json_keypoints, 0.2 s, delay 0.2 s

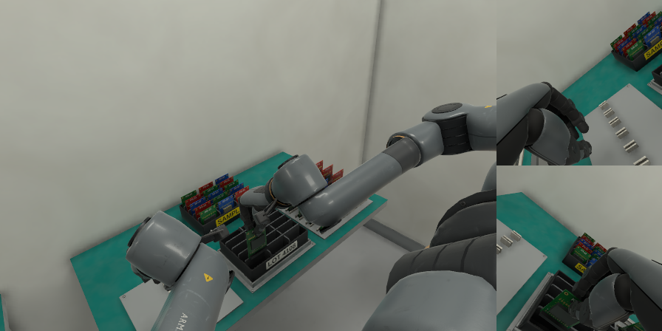R 495 203 151, 7 2 -100, 97 25 7, 0, tips 17 40 123, 24 53 124, 6 53 124, -13 42 57. L 435 418 177, 7 2 -100, -97 -24 -8, 10, tips 16 -34 123, 25 -60 124, 6 -60 124, -13 -40 67. Camera 1 404 643, 79 -32 -52, -42 -90 -9
{"right": {"points": [486.5, 199.7, 270.7, 485.0, 200.1, 150.3, 504.3, 205.1, 151.7], "thumb": [16.6, 40.0, 122.8], "index": [24.0, 53.0, 124.3], "middle": [5.6, 52.7, 124.0], "ring": [-13.5, 41.8, 56.7]}, "left": {"points": [426.1, 415.6, 296.3, 420.7, 414.5, 175.5, 449.3, 421.7, 177.8], "thumb": [16.2, -33.8, 123.5], "index": [24.7, -59.9, 124.2], "middle": [5.6, -59.8, 124.2], "ring": [-13.1, -40.2, 66.6]}}

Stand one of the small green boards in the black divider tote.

{"right": {"points": [486.6, 200.0, 228.4, 486.4, 200.0, 108.0, 505.5, 205.7, 109.6], "thumb": [18.8, 56.3, 116.4], "index": [23.0, 44.3, 120.7], "middle": [5.6, 46.3, 120.2], "ring": [-13.3, 41.1, 57.5]}, "left": {"points": [426.0, 415.3, 296.3, 420.9, 414.5, 175.6, 449.0, 421.5, 177.8], "thumb": [16.3, -33.8, 123.5], "index": [24.6, -60.0, 124.2], "middle": [5.6, -59.5, 124.2], "ring": [-13.3, -40.2, 66.7]}}
